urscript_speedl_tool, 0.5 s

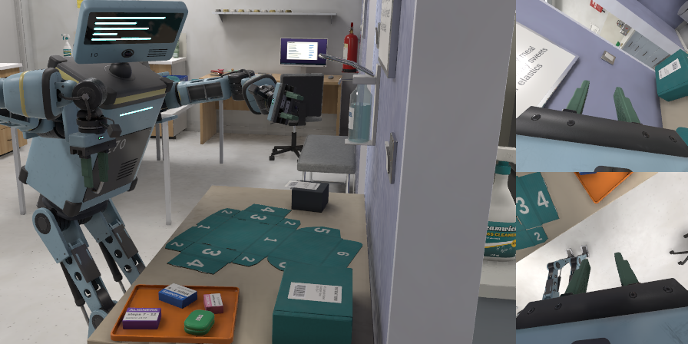R -389 399 1306, 0 100 0, -42 0 -91, 44. L 105 252 1507, 35 -5 -93, -24 96 -14, 44. Base. Camera 672, 0 28 96, 100 -1 0

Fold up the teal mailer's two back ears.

speedl(in_tool([0.000, 0.000, 0.000, 0.00, 0.00, 0.00]), a=5) # right
rq_move(154) # right
speedl(in_tool([-0.225, 0.133, -0.057, -0.33, -0.88, -1.06]), a=5) # left
rq_move(153) # left
set_base([0.000, 0.000, 0.000])
